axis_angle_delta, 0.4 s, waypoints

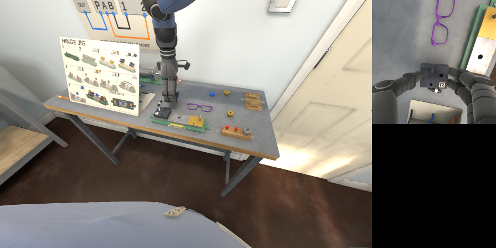R 584 287 63, 1 0 -100, -96 -26 -1, 57, tips 0 -40 176, 15 40 178, -15 40 178. Base. Camera 128 29 426, 61 25 -75, 38 -93 0

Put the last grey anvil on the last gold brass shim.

position: -0.4 -0.6 2.8; rotation: 0.00 0.02 1.00 3.0; gripper: 4.3; thumb: 0.0 3.2 -1.0; index: 0.0 -2.6 -0.6; middle: 0.0 -2.6 -0.6
base: 0.0 0.0 0.0
